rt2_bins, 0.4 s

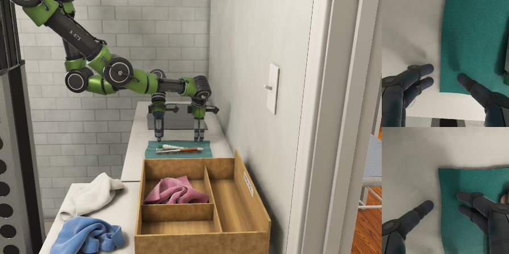R 636 68 30, 0 0 -100, 0 -100 0, 36, tips 0 -27 145, 12 26 146, -12 26 146. L 472 74 30, 0 0 -100, 0 -100 0, 35, tips 0 27 146, 12 -26 147, -12 -25 147. Base. Camera 494 -1484 602, 7 94 -32, 100 -7 1

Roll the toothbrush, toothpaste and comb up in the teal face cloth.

0 128 127 122 129 127 128 194 128 131 127 128 126 128 128 126 128 128 129 122 128 128 128 199 128 124 127 128 131 128 128 132 127 128 128 128
